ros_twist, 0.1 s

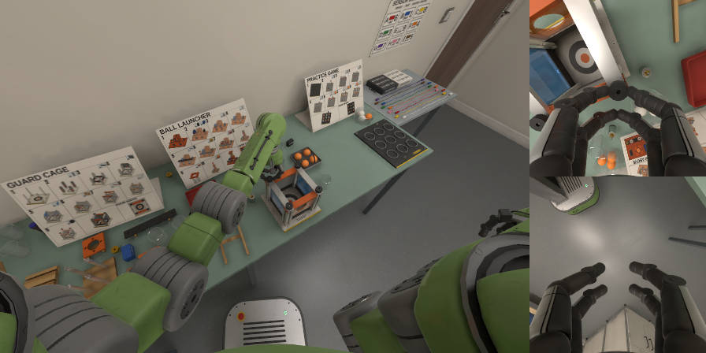R 233 -617 307, 0 0 -100, 93 -37 0, 32, tips 18 -24 146, 18 24 147, -18 24 147, -18 -24 147. L 596 -57 170, -1 0 -100, -2 100 0, 20, tips 18 18 147, 18 -18 146, -18 -6 142, -18 6 143. Base. Camera 106 -8 843, 58 -4 -81, -6 -100 0

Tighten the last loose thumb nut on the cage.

right_twist: {linear: {x: 0.000, y: 0.000, z: 0.000}, angular: {x: 0.00, y: 0.00, z: 0.00}}
right_gripper: {position: 0.033}
right_thumb: {thumb_x: 0.000, thumb_y: 0.000, thumb_z: 0.000}
right_index: {index_x: 0.000, index_y: 0.000, index_z: 0.000}
right_middle: {middle_x: 0.000, middle_y: 0.000, middle_z: 0.000}
right_ring: {ring_x: 0.000, ring_y: 0.000, ring_z: 0.000}
left_twist: {linear: {x: -0.014, y: -0.036, z: -0.009}, angular: {x: 0.01, y: 0.06, z: -2.08}}
left_gripper: {position: 0.005}
left_thumb: {thumb_x: 0.000, thumb_y: 0.000, thumb_z: 0.000}
left_index: {index_x: 0.000, index_y: 0.000, index_z: 0.000}
left_middle: {middle_x: 0.000, middle_y: 0.000, middle_z: 0.000}
left_ring: {ring_x: 0.000, ring_y: 0.000, ring_z: 0.000}
cmd_vel: {linear: {x: 0.000, y: 0.000}, angular: {z: 0.00}}
